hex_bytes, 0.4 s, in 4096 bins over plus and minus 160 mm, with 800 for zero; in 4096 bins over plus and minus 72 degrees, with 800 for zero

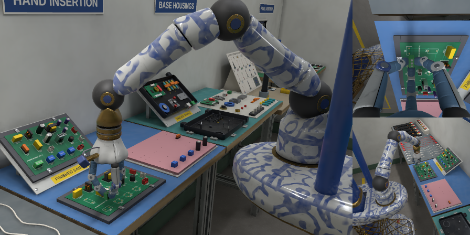R -144 468 802, 1 100 0, -49 0 87, 11, tips 0 -13 147, 12 7 147, -11 7 146. Base. Camera 510, 2 31 95, 100 -5 0

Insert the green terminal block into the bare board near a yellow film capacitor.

849792897800800800FFF800800800800800800800800800800800800
